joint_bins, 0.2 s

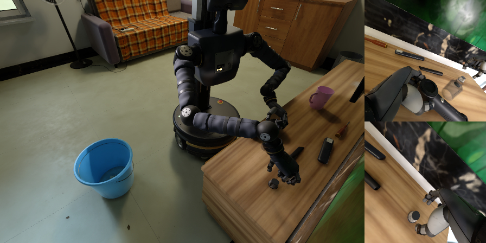R joints 63 23 -51 70 50 -68 10, 703 -132 532, 0 0 -100, 92 40 0, 60, tips 15 9 124, 24 84 126, 6 84 126, -10 40 66, -22 39 59. L joints 25 54 -63 131 -15 -53 142, 476 103 505, 44 -75 -50, -86 -51 0, 46, tips 15 -14 124, 21 -74 126, 4 -76 125, -12 -74 122, -27 -72 109. Torso joints 289. Base. Camera 858 -634 1171, -66 32 -68, 46 89 -2

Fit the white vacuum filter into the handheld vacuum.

123 127 127 125 126 134 126 160 128 128 128 128 128 128 128 128 128 128 128 128 128 128 128 128 128 128 128 128 128 128 81 128 128 128 128 128 128 128 128 128 128 128 128 128 128 128 128 128 128 128
